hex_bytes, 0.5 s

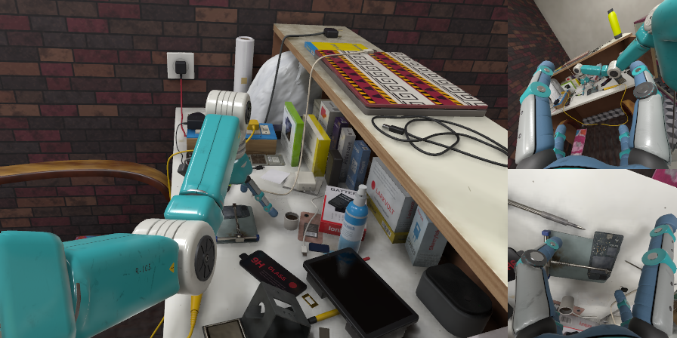R -14 488 680, 6 100 7, 40 -9 91, 109, tips 0 -62 123, 96 0 109, 0 61 123, -94 0 111. L -565 202 393, 97 7 22, 23 -31 -92, 126, tips 0 73 123, 73 0 123, 0 -73 123, -73 0 123. Camera 528, 3 51 86, 100 -7 0

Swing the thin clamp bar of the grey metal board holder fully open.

7B874483E85C8003A8227800800800800800800800800800800800800800800800800800800000800800800800800800800800800800800800
